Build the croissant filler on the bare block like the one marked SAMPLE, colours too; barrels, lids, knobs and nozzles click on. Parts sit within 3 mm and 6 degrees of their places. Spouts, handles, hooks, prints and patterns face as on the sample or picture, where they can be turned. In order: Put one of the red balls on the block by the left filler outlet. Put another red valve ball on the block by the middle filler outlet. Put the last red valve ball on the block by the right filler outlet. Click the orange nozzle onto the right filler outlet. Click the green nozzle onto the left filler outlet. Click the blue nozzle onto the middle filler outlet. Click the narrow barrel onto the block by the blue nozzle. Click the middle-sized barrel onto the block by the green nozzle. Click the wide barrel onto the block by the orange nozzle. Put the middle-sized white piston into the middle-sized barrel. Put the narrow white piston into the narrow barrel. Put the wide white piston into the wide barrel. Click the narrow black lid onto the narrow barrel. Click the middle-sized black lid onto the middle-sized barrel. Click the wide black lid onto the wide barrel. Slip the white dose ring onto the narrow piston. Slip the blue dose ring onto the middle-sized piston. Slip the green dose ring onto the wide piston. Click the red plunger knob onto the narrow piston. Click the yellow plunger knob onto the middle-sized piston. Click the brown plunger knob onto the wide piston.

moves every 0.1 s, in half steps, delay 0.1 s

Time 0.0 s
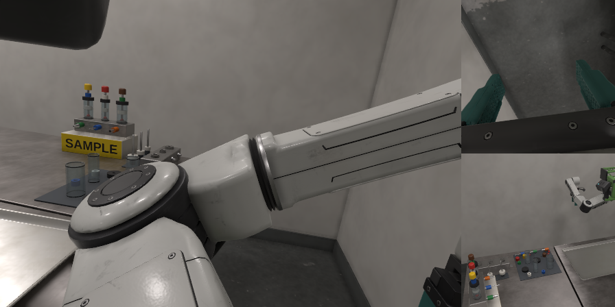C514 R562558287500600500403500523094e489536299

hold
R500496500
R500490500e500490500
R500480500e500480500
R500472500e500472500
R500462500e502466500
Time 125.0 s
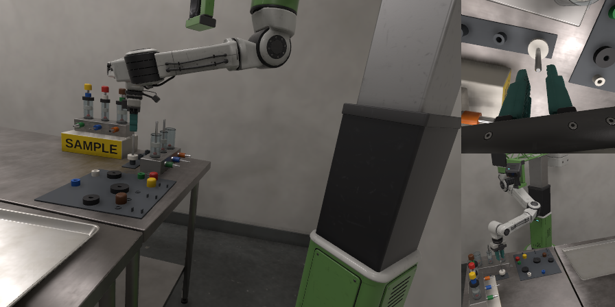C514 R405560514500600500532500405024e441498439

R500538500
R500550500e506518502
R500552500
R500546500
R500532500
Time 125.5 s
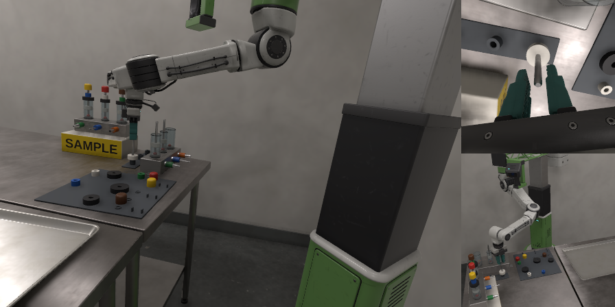C514 R405571514500600500532500405024e442503440

R500520500
R500508500
hold
hold
R500500498500500500476
hold
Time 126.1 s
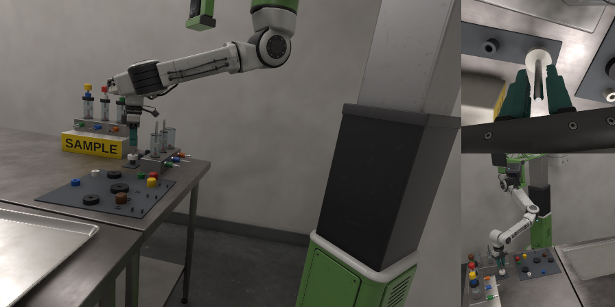C514 R405575514500600500532500405024e443504441

hold
hold
hold
hold
hold
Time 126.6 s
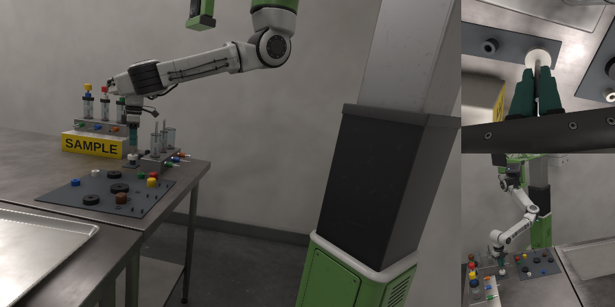C514 R405575513500600500532500405009e443505441

hold
R502496500
R502482500
R500462502
R502432504
R506408512e484452500
R513400530e480446516
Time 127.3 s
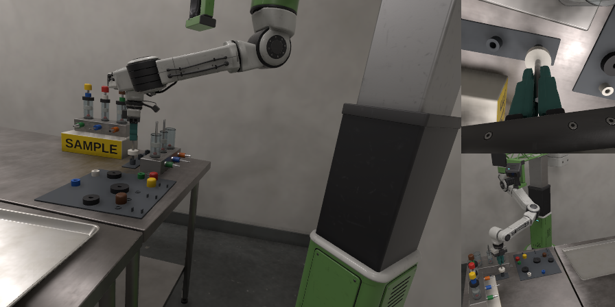C514 R406565514500600500532500405009e441498440

R523406551e479452536
R533418569e481458552
R536428577
R542436579
R548440579
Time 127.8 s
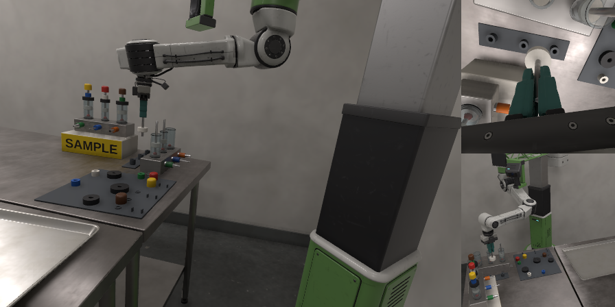C514 R413542530500600500532500405009e436488453

R564450573e495478560
R577464566e497480554
R577480550
R569492534
R550498519
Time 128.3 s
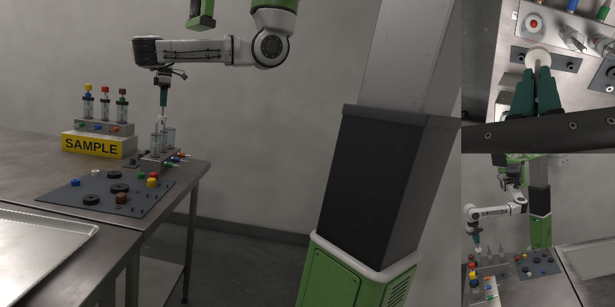C514 R431533547500600500532500405009e436484465

R532500511
hold
R504500500
hold
hold
R500512500
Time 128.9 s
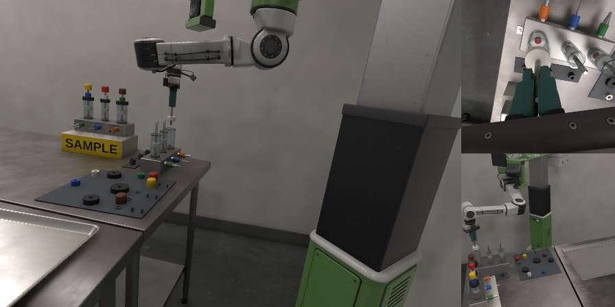C514 R436533549500600500532500405009e436485467

R500526500
R500540500
R500544500e504520498
R500542500e504518500
R500536500e504516500
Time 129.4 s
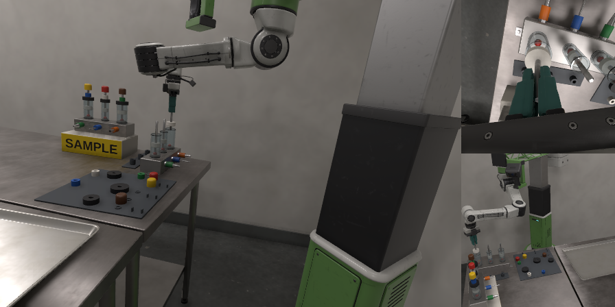C514 R436541549500600500532500405009e437490467

R500542498e504520498
R502552498
R500558500
R500552500
R502542500
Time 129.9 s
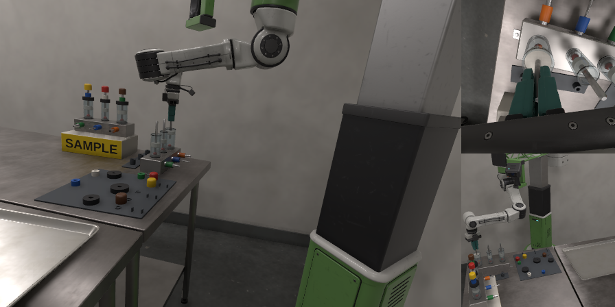C514 R436552549500600500532500405009e438496466

R502530500
R502520500
hold
hold
hold
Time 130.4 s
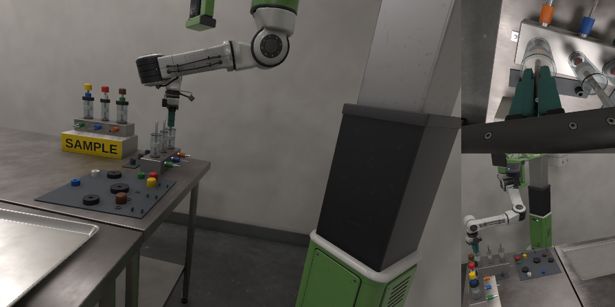C514 R436556549500600500532500405009e438497466

R500508500500502500540
R500508500500502500540
R500508500500500500540
R502506500500500500540
R502498498500500500534
hold
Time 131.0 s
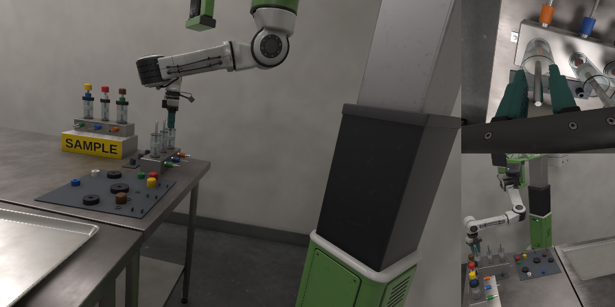C514 R437557549500600500531500405039e439498466

R500498500
hold
hold
hold
R500490500
R500474500
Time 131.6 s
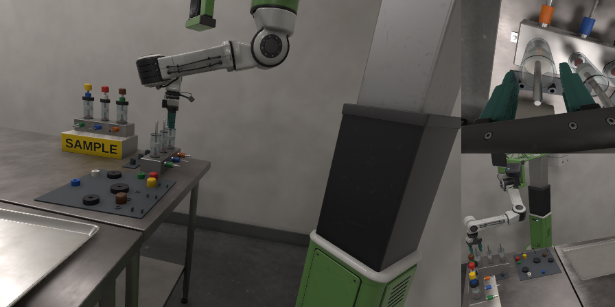C514 R436556549500600500531500405055e439498466

R500454500e492472502
R500434500e490460502
R496428492
R491438476
R483460456
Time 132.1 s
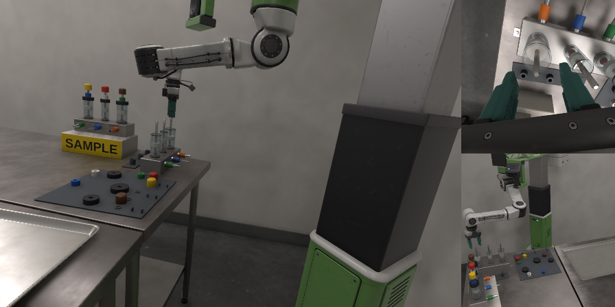C514 R435541547500600500531500405055e436489464

R473482435
R466498419e502498422
R460504405e506496412
R458506399
R458508395
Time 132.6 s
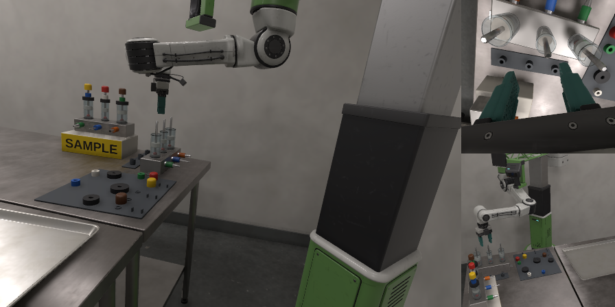C514 R426540525500600500531500405055e438489443

R462512395
R466518395
R472526395e534508413
R476532395e538508417
R482538398e544516421
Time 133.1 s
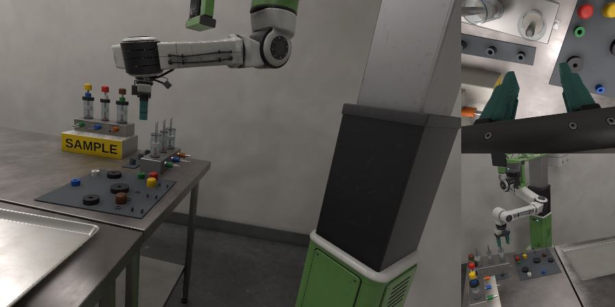C514 R418545497500600500531500405055e446492419

R488544400e548520425
R492546400
R492548400
R492548400
R492548400e555514443
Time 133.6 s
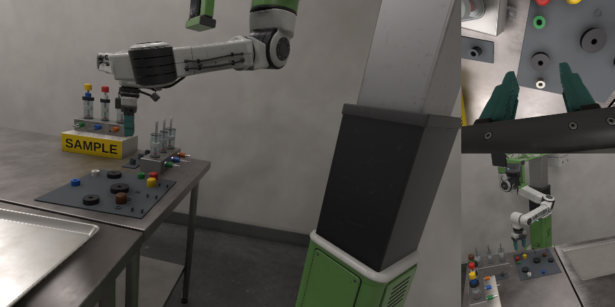C514 R415558470500600500531500405055e460498401

R492548400e555512449
R492550400e555512453
R494550400
R492548400
R492546400
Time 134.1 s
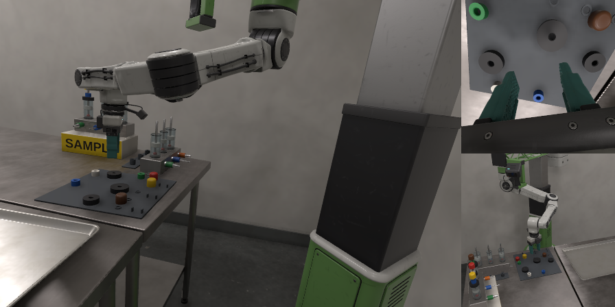C514 R413571444500600500531500405055e474502389

R492548402
R494544408e534508481
R496538422
R495528442
R497518462
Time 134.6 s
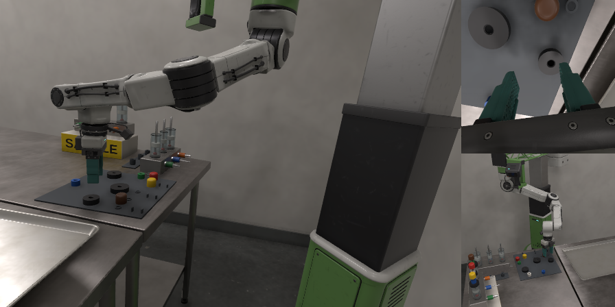C514 R412582422500600500531500405055e483505385

R498508480
R500502492
hold
hold
R500514500
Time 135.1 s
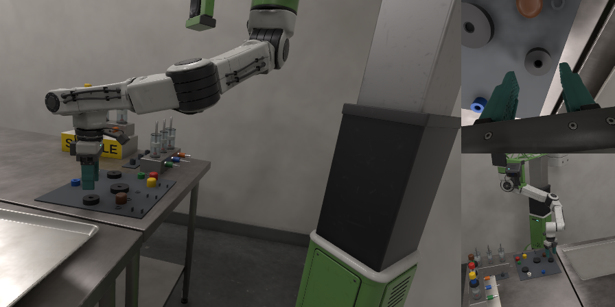C514 R411583419500600500531500405055e484505384

R502530500
R502548500
R500556500
R500546502
R500528502e498508506
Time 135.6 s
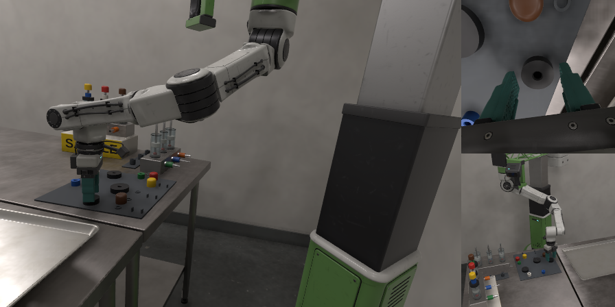C514 R412595419500600500531500405055e484511387

R500512500
hold
hold
hold
R500500500500500500475
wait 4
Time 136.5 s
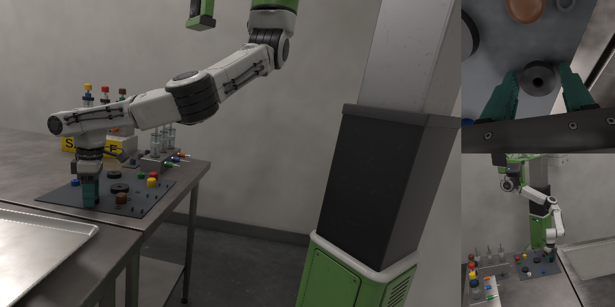C514 R412596419500600500531500405053e483511388

hold
hold
hold
R500490500
R502474502
R504454514
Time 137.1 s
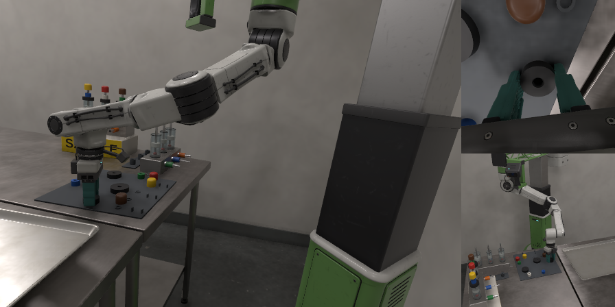C514 R412595419500600500531500405042e484510387

R507440538
R513434562
R516434578e478474502
R520436588e470474507
R520436590
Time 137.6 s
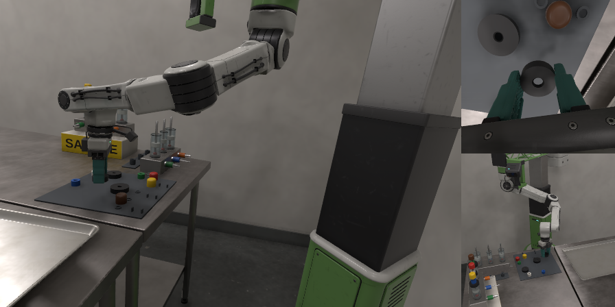C514 R414579433500600500531500405042e480504386

R520436592
R518436590
R518438590
R520438590e449476533
R520438592
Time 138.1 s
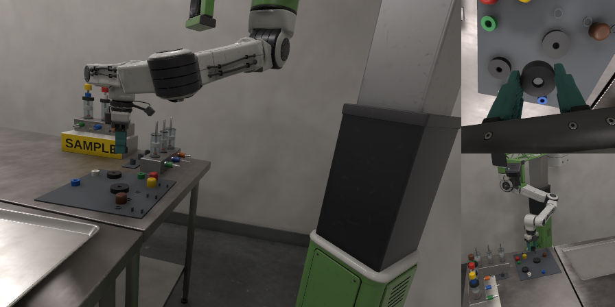C514 R419562457500600500531500405042e468499393

R518436590
R518438592
R520438592
R520444594e443472563
R522450598
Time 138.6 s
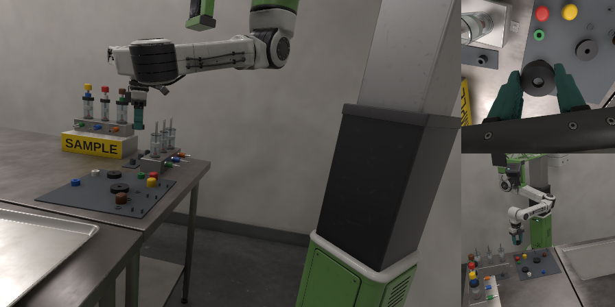C514 R424546482500600500531500405042e453493407

R522462602
R522474604
R522488606
R522498608e462496597
R522506600e470496591
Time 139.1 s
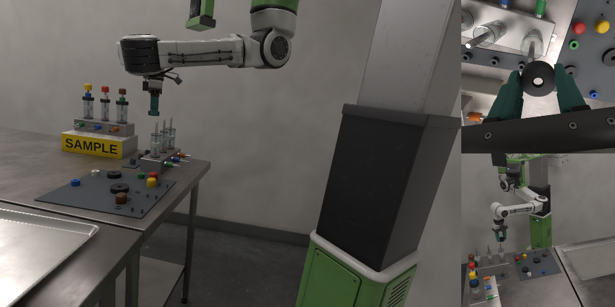C514 R430539509500600500531500405042e441490431

R518508584
R513508562
R509504542
R506502522
R502500508
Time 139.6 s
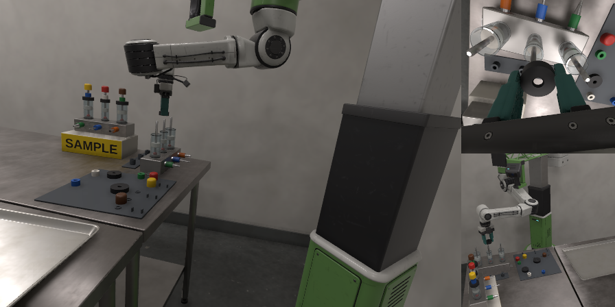C514 R434540527500600500531500405042e438491445

R500500502
hold
hold
R502514500
R502530500
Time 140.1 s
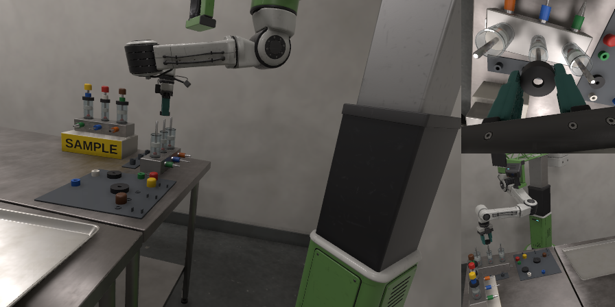C514 R434541528500600500531500405042e438491446

R500540500
R500542498
R500548498
R500554500e506520498
R500548500e506518500
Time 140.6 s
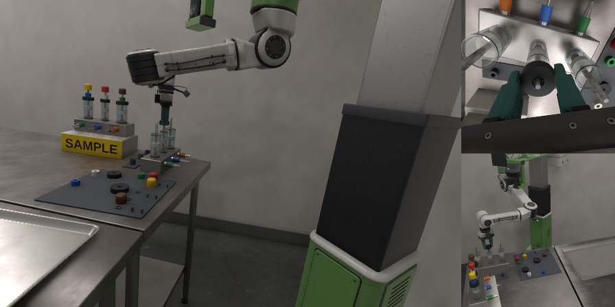C514 R434554528500600500531500405042e439498445

R500536500
R500528498
R500524500
R500522500
R500522500
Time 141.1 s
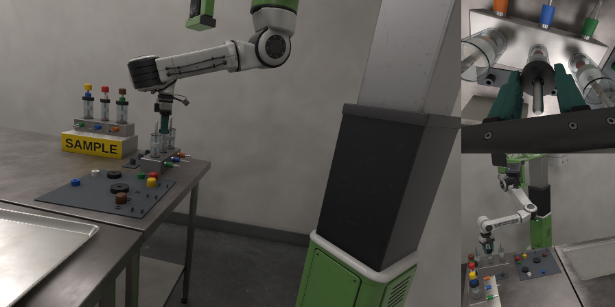C514 R434560528500600500531500405042e441501445

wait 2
R500514498
R500504498
R500498498
R500494500
hold
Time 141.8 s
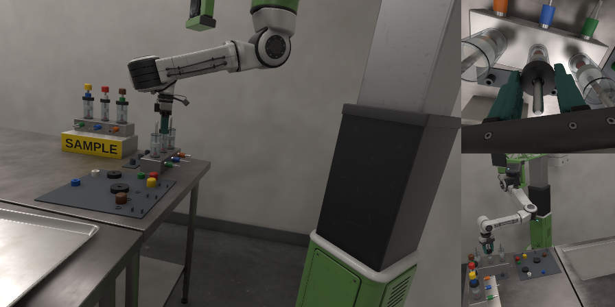C514 R434560528500600500531500405042e441502445

hold
R500494500500500500519
hold
hold
hold
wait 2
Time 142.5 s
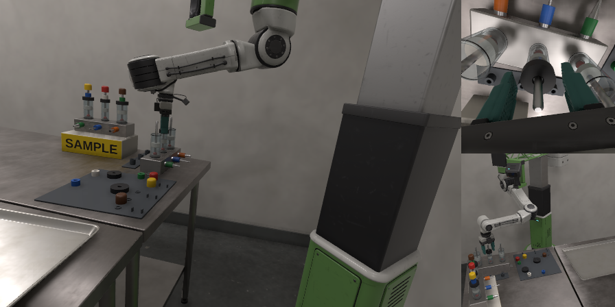C514 R434560528500600500531500405061e441501445

R502490498
R500474498
R500450500e490468502
R500428500e486454502
R496420496
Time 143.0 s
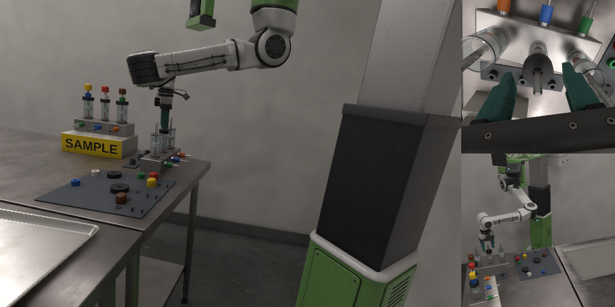C514 R434550528500600500531500405061e439495445

R488430490
R474454479
R457480465
R441502447
R431520432e513500446
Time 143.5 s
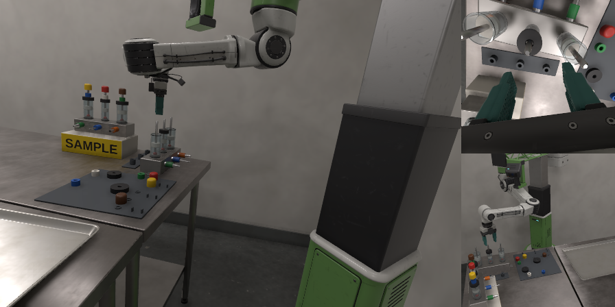C514 R425540520500600500531500405061e439490439

R434538425e517508442
R442550421e521518444
R454562419e527530443
R466572419e531532443
R476578423
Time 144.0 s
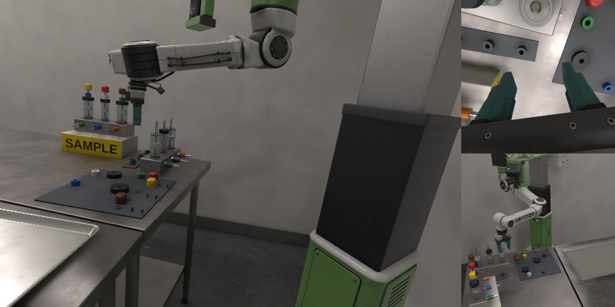C514 R411554499500600500531500405061e445495424

R480580426
R482582426
R482580424
R481574432e529524469
R485564442e522520478
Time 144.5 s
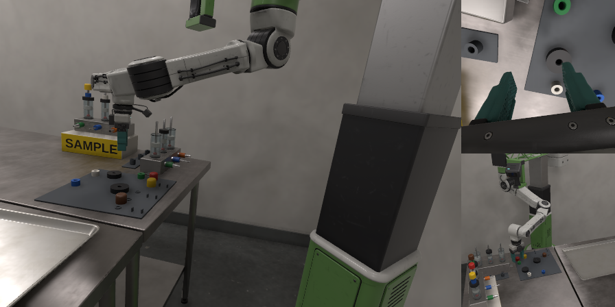C514 R406576480500600500531500405061e454505414

R489548456
R493530470
R496516484
hold
hold
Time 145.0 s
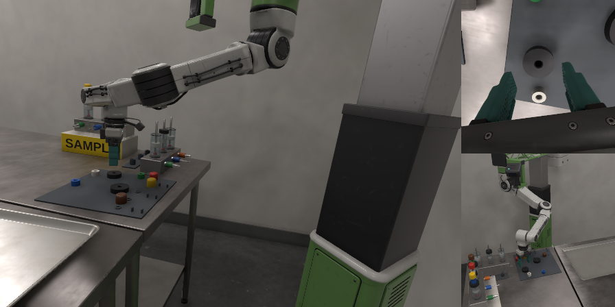C514 R404583473500600500531500405061e457508411

R500498500
hold
R500502500
R500514500
R500530500
R500546500
R502554500
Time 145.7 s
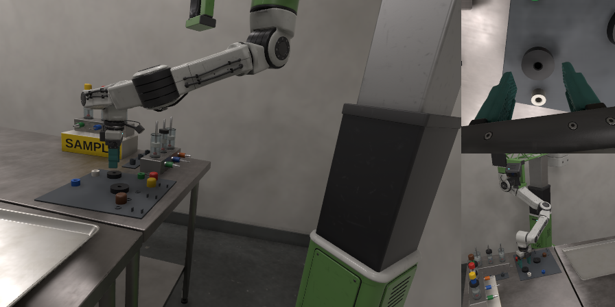C514 R404588473500600500531500405061e458511413

R500546500
R500530500
R500512500
hold
hold
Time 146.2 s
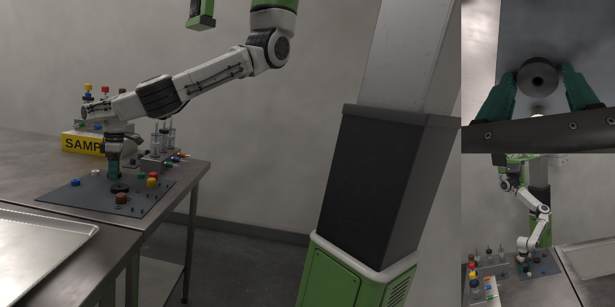C514 R404596473500600500531500405061e459515415

hold
R500500500500500500475
hold
hold
hold
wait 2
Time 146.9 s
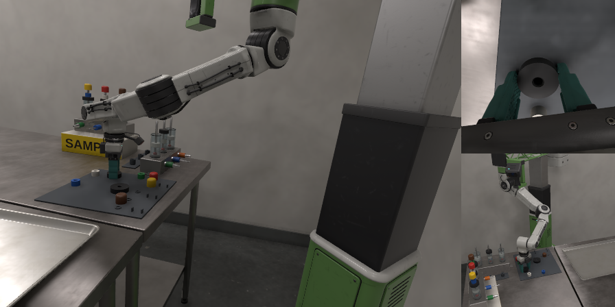C514 R404596473500600500531500405049e459515415

R500490500e496488496
R500476500
R502452502
R504426504
R508406510
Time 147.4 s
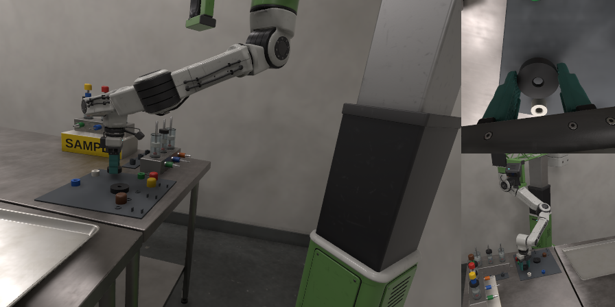C514 R404587473500600500531500405049e457510412

R514398516e486452484
R523400527e482448490
R529404535
R535410543
R539414549
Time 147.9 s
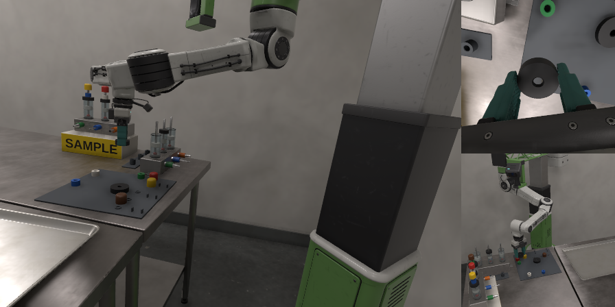C514 R410561481500600500531500405049e453499410

R543418553
R545420553e473462525
R549428557e471460531
R553442565500500500500
R553464565
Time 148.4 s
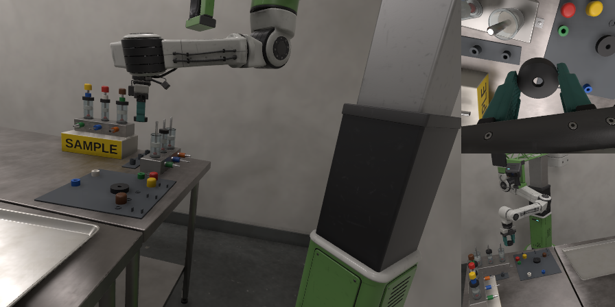C514 R423541496500600500531500405049e447490417

R549486559
R537500545
R525504531
R514504516
hold
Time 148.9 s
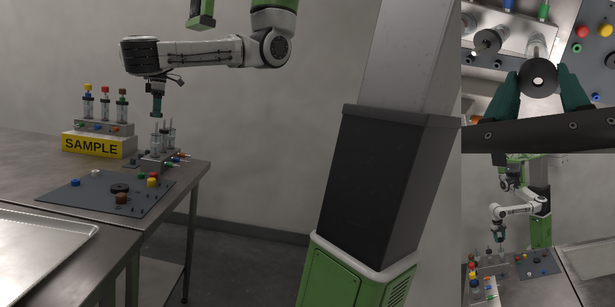C514 R431540506500600500531500405049e443491425

hold
hold
R500514500
R500530500
R500540500e504514500
R500540500
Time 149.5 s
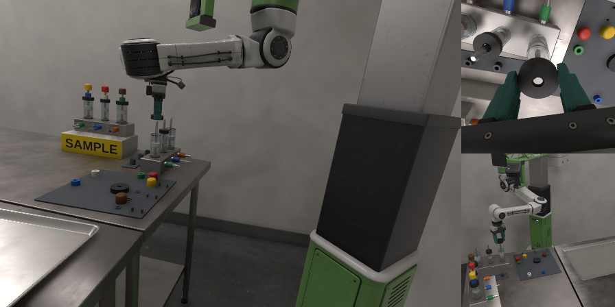C514 R432545507500600500531500405049e444494425

R500548498
R500554500
R500548500
R500536500
R500528498
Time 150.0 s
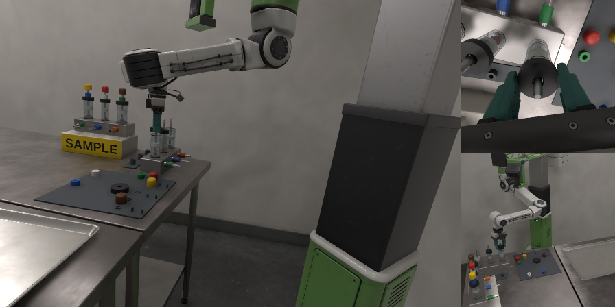C514 R431557507500600500531500405049e446500425

R500524500
R500522500
R500522500
R500524500
R500522500
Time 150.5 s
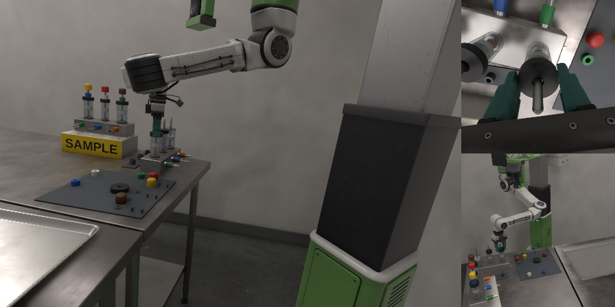C514 R431560507500600500531500405049e447502425

R500514500e500500500
R500504498
R500498498
R500494500
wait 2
R500494500500500500519
hold
